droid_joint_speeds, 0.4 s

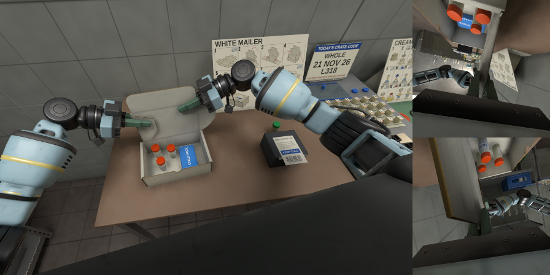R joints 79 32 -58 79 121 -59 -67, 566 -50 1004, 1 93 -37, -100 1 0, 3. L joints 65 23 -34 76 102 -74 -67, 564 65 973, -1 -93 -37, 100 -1 0, 9. Torso joints 459. Base. Head -15 52. Camera 153 -19 1369, 60 -16 -79, -26 -97 0

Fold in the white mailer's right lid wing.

[-0.01, 0.03, 0.02, 0.00, 0.01, -0.02, -0.01, 0.80, 0.00, 0.00, 0.00, 0.00, 0.00, 0.00, 0.00, 1.00, 0.000, 0.000, 0.000, 0.000, 0.00, 0.00]
